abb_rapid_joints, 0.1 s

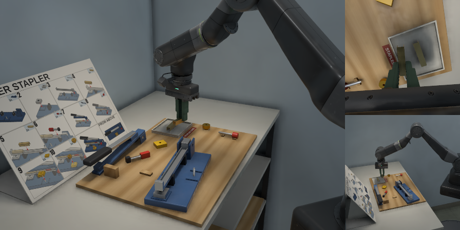R joints -23 59 56 0 64 -97, 684 199 908, 0 0 -100, 86 51 0, 12. Torso joints 489. Base. Camera -324 558 1349, 88 -28 -38, -31 -95 -1
MoveAbsJ [-23.5,59.3,55.9,-0.2,64.5,-97.1], vmax, fine, tool0;
g_MoveTo 12.4;
Set_torso [488.7];
Set_base [0.0,0.0,0.0];

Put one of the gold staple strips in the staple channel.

MoveAbsJ [-26.3,53.8,61.9,-0.2,64.1,-95.1], vmax, fine, tool0;
g_MoveTo 9.7;
Set_base [0.0,0.1,0.0];
